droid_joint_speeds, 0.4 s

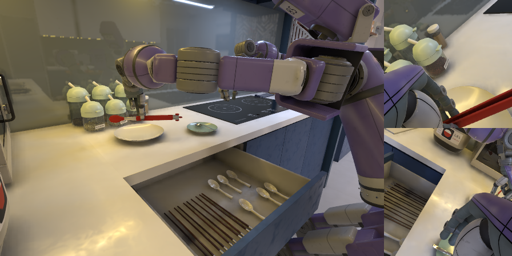R joints 125 21 -78 97 105 -67 -10, 450 93 353, -10 0 -100, 6 100 -1, 25, tips 15 27 125, 23 67 126, 6 67 126, -10 40 66. L joints -50 117 80 64 115 -57 -26, 620 416 288, -4 -10 -99, -93 36 0, 6, tips 15 -34 124, 24 -54 125, 6 -56 125, -10 -43 56. Torso joints 336. Camera -107 773 514, 72 -61 -33, -64 -77 2

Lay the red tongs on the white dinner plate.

[0.00, 0.00, 0.00, 0.00, 0.00, 0.00, 0.00, 0.74, 0.000, 0.000, 0.000, 0.000, 0.000, 0.000, 0.000, 0.000, 0.000, 0.000, 0.000, 0.000, -0.02, 0.12, 0.01, -0.21, 0.06, -0.03, -0.07, 1.00, 0.000, 0.000, 0.000, 0.000, 0.000, 0.000, 0.000, 0.000, 0.000, 0.000, 0.000, 0.000, 0.000]
